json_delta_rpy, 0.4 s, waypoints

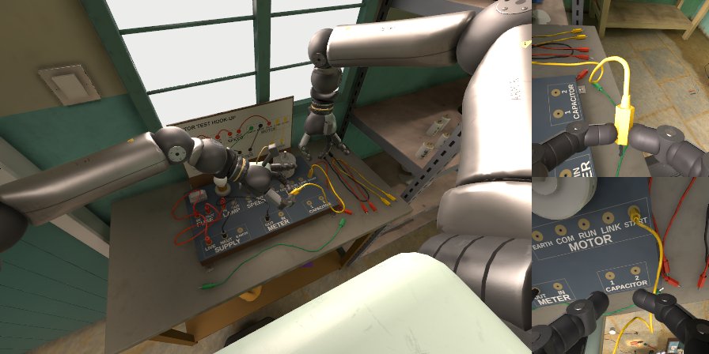R 514 -382 192, -19 6 -98, -17 -98 -2, 20, tips 0 -19 145, 23 96 135, 0 18 147, -23 98 133. L 392 -230 217, -39 -75 -53, -92 36 18, 7, tips 0 15 129, 23 -95 136, 0 -10 131, -23 -96 135. Base. Head -24 49. Camera 127 -34 661, 60 -27 -76, -41 -91 0

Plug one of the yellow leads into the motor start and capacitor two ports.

{"right": {"position": {"x": -60.2, "y": 54.0, "z": 56.0}, "rotation": {"roll": 11.2, "pitch": 0.2, "yaw": -5.7}, "grip": 0.17, "thumb": {"thumb_x": 0.0, "thumb_y": -1.7, "thumb_z": 0.0}, "index": {"index_x": 0.0, "index_y": 5.1, "index_z": -4.9}, "middle": {"middle_x": 0.0, "middle_y": -0.3, "middle_z": -0.4}, "ring": {"ring_x": 0.0, "ring_y": 4.5, "ring_z": -4.3}}, "left": {"position": {"x": 0.3, "y": 0.7, "z": -0.3}, "rotation": {"roll": 0.1, "pitch": 0.0, "yaw": -0.1}, "grip": 0.00, "thumb": {"thumb_x": 0.0, "thumb_y": -2.9, "thumb_z": -2.1}, "index": {"index_x": 0.0, "index_y": -3.8, "index_z": -3.4}, "middle": {"middle_x": 0.0, "middle_y": 6.1, "middle_z": -3.4}, "ring": {"ring_x": 0.0, "ring_y": -0.6, "ring_z": -0.4}}, "base": {"forward": -0.1, "left": -0.7, "turn_left": 0.0}}
